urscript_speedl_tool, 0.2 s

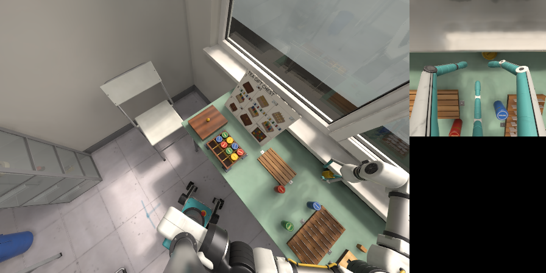R 700 812 86, 15 98 11, 13 9 -99, 59, tips 0 -36 200, 31 18 200, -30 18 200. Base. Camera 907, -1 93 36, 100 1 0

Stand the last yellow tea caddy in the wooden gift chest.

speedl(in_tool([0.022, 0.081, 0.103, 0.31, 0.51, 0.01]), a=5)
rq_move(167)
set_thumb([0.000, 0.000, 0.000])
set_index([0.000, 0.000, 0.000])
set_middle([0.000, 0.000, 0.000])
set_base([0.000, 0.000, 0.00])
